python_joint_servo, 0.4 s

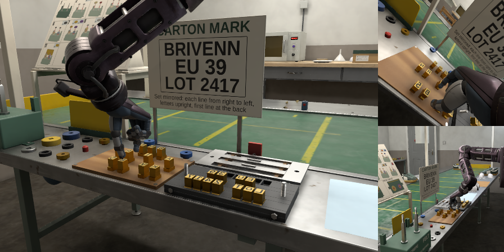R joints 98 8 -129 126 -138 79 -46, 390 19 50, -1 -2 -100, 100 -1 -1, 17, tips 13 19 105, 13 61 106, 5 37 62, -8 34 55, -17 33 50. Torso joints 619. Base. Camera -54 -371 242, 84 48 -24, 49 -87 -1
arm.servo_j([1.717, 0.135, -2.255, 2.203, -2.404, 1.375, -0.803])
arm.gripper.move(0.017)
arm.move_thumb(0.013, 0.019, 0.105)
arm.move_index(0.013, 0.061, 0.106)
arm.move_middle(0.005, 0.037, 0.062)
arm.move_ring(-0.008, 0.034, 0.055)
arm.move_little(-0.017, 0.033, 0.050)
torso.move(0.619)
base.move(0.000, 0.000, 0.000)

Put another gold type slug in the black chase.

arm.servo_j([1.697, 0.069, -2.249, 2.155, -2.385, 1.378, -0.784])
arm.gripper.move(0.018)
arm.move_thumb(0.013, 0.018, 0.105)
arm.move_index(0.013, 0.060, 0.106)
arm.move_ring(-0.008, 0.034, 0.056)
